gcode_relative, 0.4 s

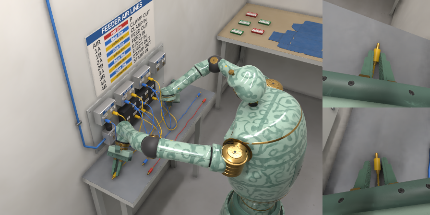R 633 -229 27, 25 -59 -77, -92 -40 1, 24. L 612 353 16, -8 63 -78, 99 12 0, 13. Base. Camera -121 1106 1311, 40 -64 -66, -86 -51 -3

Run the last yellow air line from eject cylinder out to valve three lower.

T1 G91 G1 X-0.2 Y-0.1 Z-8.8
T2 G91 G1 X0.0 Y0.0 Z0.0 A0.0 B0.0 C0.0 S0.0
